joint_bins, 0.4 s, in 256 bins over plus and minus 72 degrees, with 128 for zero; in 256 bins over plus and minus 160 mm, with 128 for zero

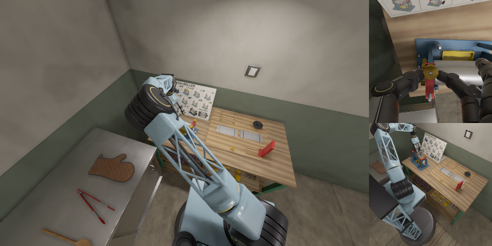R joints -70 59 -51 79 48 64 116, 655 542 1047, 1 -1 -100, -23 -97 1, 20, tips 0 -23 175, 30 95 176, 0 20 177, -30 95 176. Torso joints 632. Base. Head 17 52. Camera 12 249 1775, 60 17 -79, 29 -96 1

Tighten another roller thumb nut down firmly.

128 127 128 128 127 129 128 37 128 110 136 128 128 128 128 155 142 128 128 128 128 128 128 128 128 128
